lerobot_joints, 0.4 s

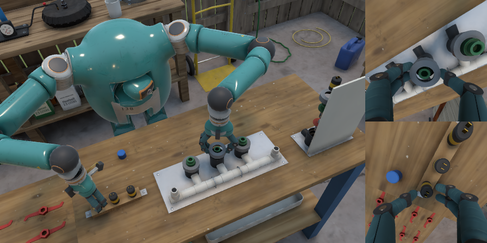R joints 83 71 -55 106 89 -94 23, 487 -249 913, 1 0 -100, 85 52 1, 36, tips 0 -26 145, 12 27 146, -12 27 146. L joints 94 66 -63 106 -86 93 118, 484 196 937, 0 -2 -100, 53 84 -2, 50, tips 0 33 145, 12 -34 146, -12 -35 146. Torso joints 434. Base. Camera 1011 -71 1725, -65 19 -73, 37 93 -9
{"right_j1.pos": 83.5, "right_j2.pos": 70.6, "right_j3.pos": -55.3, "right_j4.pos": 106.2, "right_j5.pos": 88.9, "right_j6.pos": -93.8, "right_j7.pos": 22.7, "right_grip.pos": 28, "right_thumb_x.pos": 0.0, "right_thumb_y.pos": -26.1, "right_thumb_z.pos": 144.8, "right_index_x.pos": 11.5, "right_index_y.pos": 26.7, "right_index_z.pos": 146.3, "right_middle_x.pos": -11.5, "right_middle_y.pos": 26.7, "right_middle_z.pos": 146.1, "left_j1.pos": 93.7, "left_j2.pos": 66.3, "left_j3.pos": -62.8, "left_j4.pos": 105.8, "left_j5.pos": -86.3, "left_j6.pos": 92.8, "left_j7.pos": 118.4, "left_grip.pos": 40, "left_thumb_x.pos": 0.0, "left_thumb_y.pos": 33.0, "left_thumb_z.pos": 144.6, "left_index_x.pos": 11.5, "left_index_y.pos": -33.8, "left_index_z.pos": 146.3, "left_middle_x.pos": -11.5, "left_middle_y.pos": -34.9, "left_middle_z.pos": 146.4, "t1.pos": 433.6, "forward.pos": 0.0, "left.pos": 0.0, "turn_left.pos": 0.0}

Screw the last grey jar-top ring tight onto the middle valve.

{"right_j1.pos": 82.6, "right_j2.pos": 70.3, "right_j3.pos": -55.6, "right_j4.pos": 106.2, "right_j5.pos": 88.0, "right_j6.pos": -92.9, "right_j7.pos": 22.6, "right_grip.pos": 19, "right_thumb_x.pos": 0.0, "right_thumb_y.pos": -16.3, "right_thumb_z.pos": 142.9, "right_index_x.pos": 11.5, "right_index_y.pos": 18.5, "right_index_z.pos": 144.7, "right_middle_x.pos": -11.5, "right_middle_y.pos": 18.5, "right_middle_z.pos": 144.6, "left_j1.pos": 92.4, "left_j2.pos": 65.9, "left_j3.pos": -63.4, "left_j4.pos": 105.8, "left_j5.pos": -87.6, "left_j6.pos": 91.6, "left_j7.pos": 116.4, "left_grip.pos": 28, "left_thumb_x.pos": 0.0, "left_thumb_y.pos": 0.0, "left_thumb_z.pos": 131.5, "left_index_x.pos": 11.5, "left_index_y.pos": -5.8, "left_index_z.pos": 138.3, "left_middle_x.pos": -11.5, "left_middle_y.pos": -5.8, "left_middle_z.pos": 138.4, "t1.pos": 433.7, "forward.pos": 0.0, "left.pos": 0.1, "turn_left.pos": 0.0}
